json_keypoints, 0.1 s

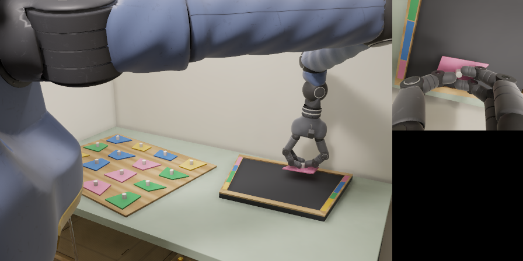R 698 -727 55, 0 5 -100, 17 98 5, 1, tips 0 -13 159, 15 15 161, -15 4 158. Base. Camera -516 -470 600, 94 8 -33, 8 -100 0
{"arm": {"points": [697.6, -733.3, 174.7, 696.1, -737.1, 54.3, 699.7, -716.8, 55.4], "thumb": [0.0, -13.4, 158.6], "index": [15.2, 15.1, 161.0], "middle": [-15.2, 4.4, 157.7]}, "base": [0.0, 0.0, 0.000]}

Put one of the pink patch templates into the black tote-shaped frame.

{"arm": {"points": [701.1, -781.1, 175.5, 699.8, -785.6, 55.1, 703.0, -765.8, 56.0], "thumb": [0.0, -7.9, 155.4], "index": [15.2, 7.8, 157.7], "middle": [-15.2, 4.3, 157.7]}, "base": [0.2, -0.1, 0.000]}
